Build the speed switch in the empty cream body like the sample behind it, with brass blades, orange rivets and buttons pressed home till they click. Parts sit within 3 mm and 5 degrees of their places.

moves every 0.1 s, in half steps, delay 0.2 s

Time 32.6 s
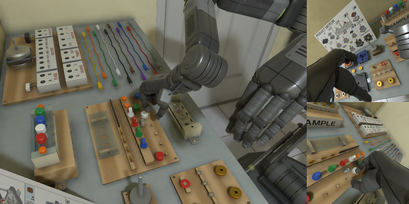C543 R498616366496600504426495567009t515529624i515564625m506543574r490540566l479539559e534554425 L542570318500600500587500550096t515512623i521394624m504394625r487393622l472396602e613550276

R480508495499524502500
R488510497499516502500
R496508500500508500500
hold
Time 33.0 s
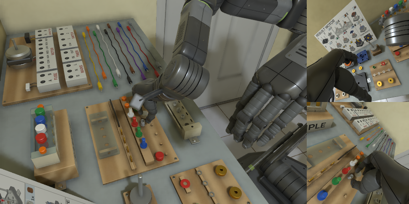C543 R493618365497600505441494580009t515529624i515564625m506543574r490540566l479539559e535554416 L542570318500600500587500550096t515512623i521394624m504394625r487393622l472396602e613551276

hold
hold
R502506501
R502514501
R502518501
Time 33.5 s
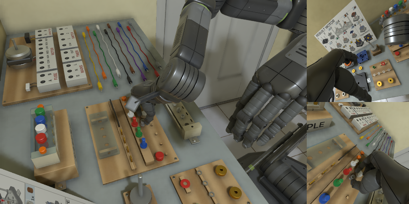C543 R493619365497600505443494582009t515529624i515564625m506543574r490540566l479539559e535555414 L542569318500600500587500550096t515512623i521394624m504394625r487393622l472396602e613551276

R502514501499500502500
R502508501
hold
hold
